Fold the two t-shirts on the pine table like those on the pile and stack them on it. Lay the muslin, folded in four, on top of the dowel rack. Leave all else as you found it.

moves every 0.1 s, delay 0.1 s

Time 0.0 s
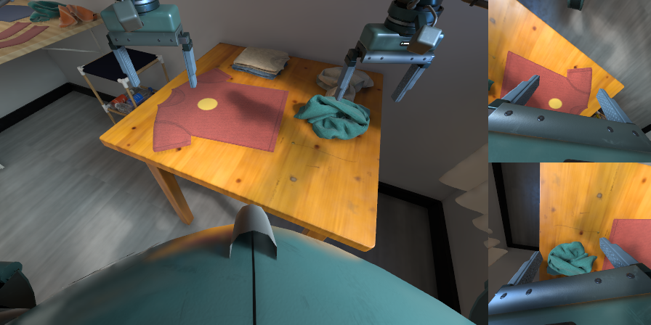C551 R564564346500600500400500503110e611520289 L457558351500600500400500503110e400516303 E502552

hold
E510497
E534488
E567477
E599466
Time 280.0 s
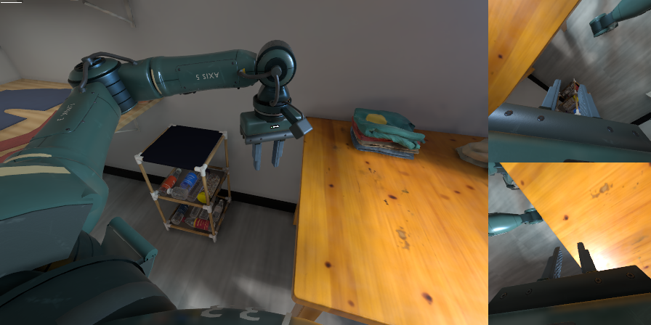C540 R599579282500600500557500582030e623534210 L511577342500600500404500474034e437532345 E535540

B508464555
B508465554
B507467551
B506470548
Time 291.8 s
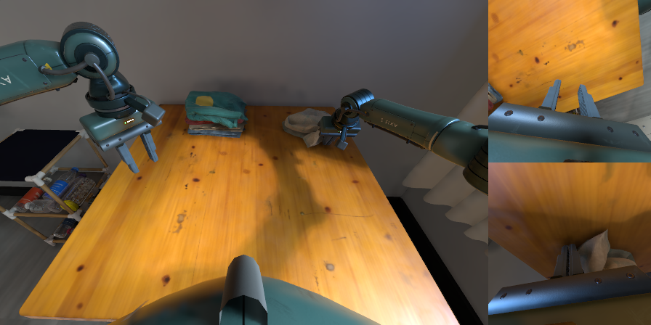C544 R572614396501591541400500503002e595551303 L446576330500600500436500423034e384531288 E500544

hold
hold
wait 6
R500495498
R499488496
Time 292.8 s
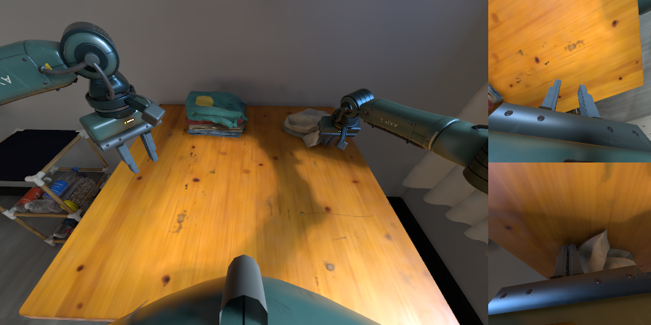C544 R572614396501591541400500503002e595551303 L446576330500600500436500423034e384531288 E500544

R500485495
R500484495
R499484494
R499482493501500500500
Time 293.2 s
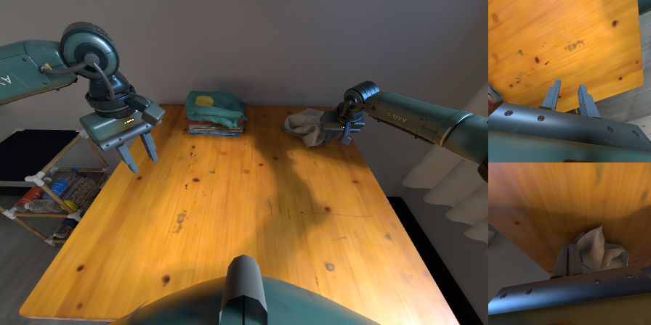C544 R572607393501591541400500503002e598548302 L446576330500600500436500423034e384531288 E500544

R499480491502500500500e512488493
R498479489502500500500e512487493
R497479488502500500500
R497481489502500500500
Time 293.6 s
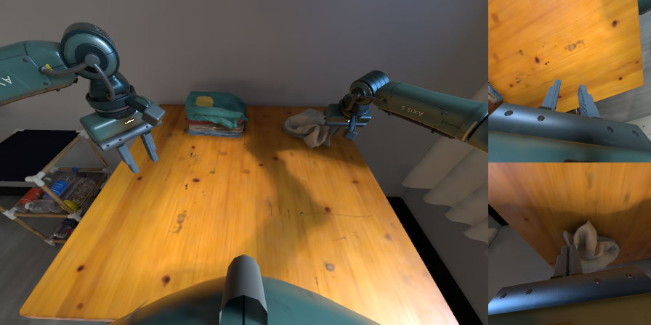C544 R571599389501590543400500503002e603544299 L446576330500600500436500423034e384531288 E500544

R499488493502500500500
R500496498
hold
hold
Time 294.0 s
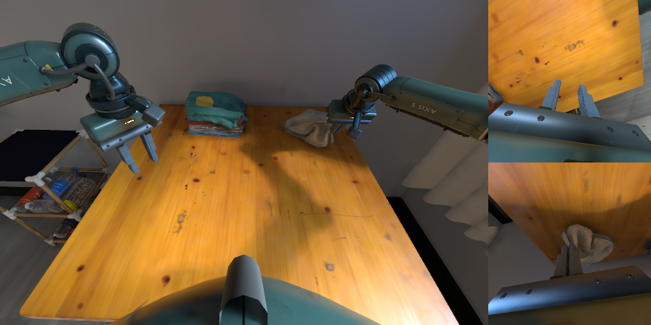C544 R570595387501589545400500503002e606541296 L446576330500600500436500423034e384531288 E500544

hold
hold
R497485495502500500500
R494470490504500501500
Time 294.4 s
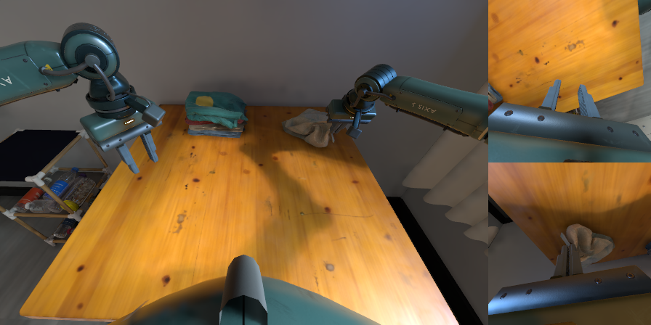C544 R570594387501589545400500503002e606541296 L446576330500600500436500423034e384531288 E500544

R493463487505500502500
R494465487505500501500
R494465488505499501500
R494465488504499502500
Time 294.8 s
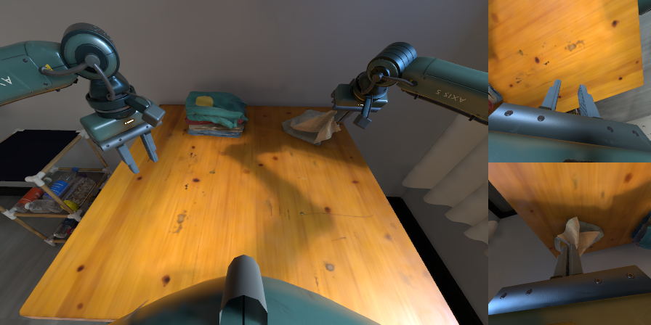C544 R567579381500585552400498503002e611537292 L446576330500600500436500423034e383531288 E500544

R493465488504500502500
R492465488505500501500
R491464487506499502500
R489463487506499503500
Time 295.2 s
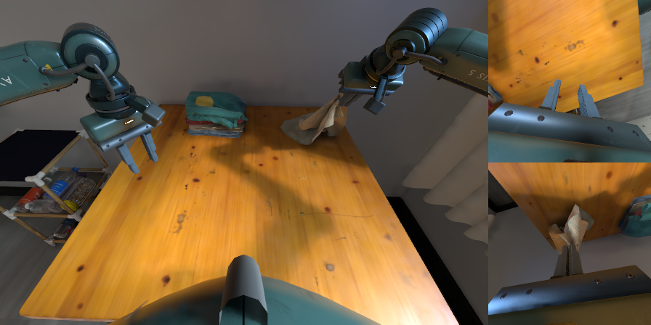C544 R564563376497581558400495502002e614532289 L446576330500600500436500423034e384531288 E500544

R487462486507499503500
R485461485507499504500
R485460484507498504500e503487493
R485460485507498504500e502487494
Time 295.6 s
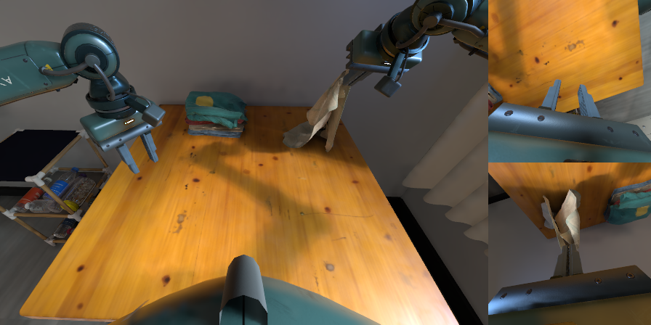C544 R558547370492574566401490500002e616528286 L446576330500600500436500423034e384531288 E500544

R485460485508499504500e501488495
R485460485508499505500
R485460485507499505500
R485461485507498504500
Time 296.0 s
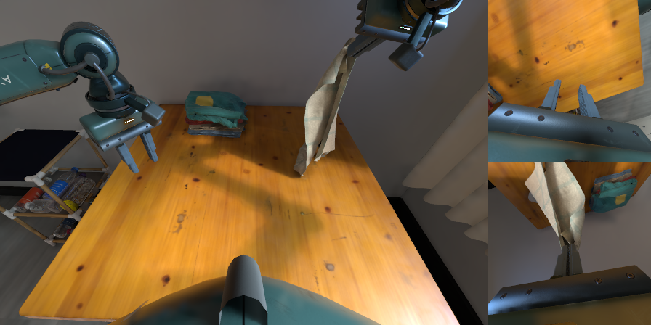C544 R552529363486565574401483496002e616523283 L446576330500600500436500423034e384531288 E500544

R485460485508498504500
R485460484508498505500
R485459485507498506500
R485459485507498506500
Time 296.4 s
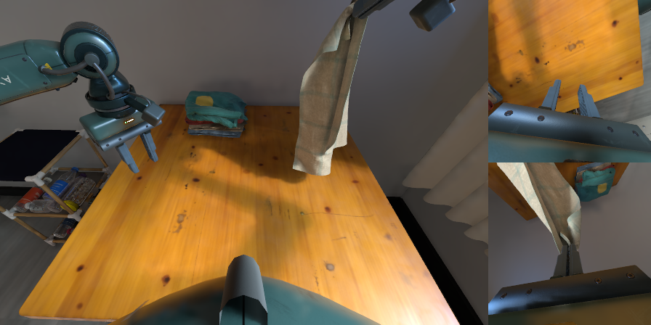C544 R545512357480556581403477491002e615518283 L446576330500600500436500423034e384531288 E500544

R486459485507498506500
R487459485507497506500
R487458485507497507500e495485497
R486459485508497507500
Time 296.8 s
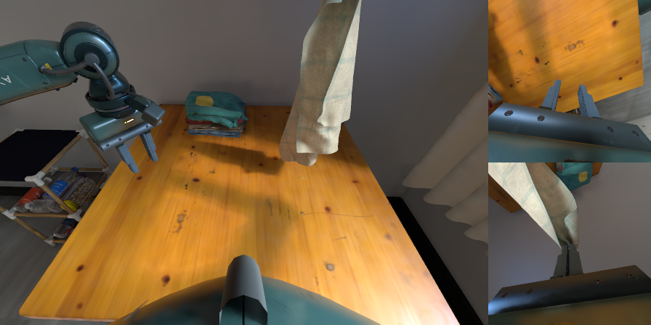C544 R539493350472545585406470485002e613512283 L446576330500600500436500423034e384531288 E500544

R486459485508497507500
R486458486507498507500
R486459485507498507500
R487462486507498506500
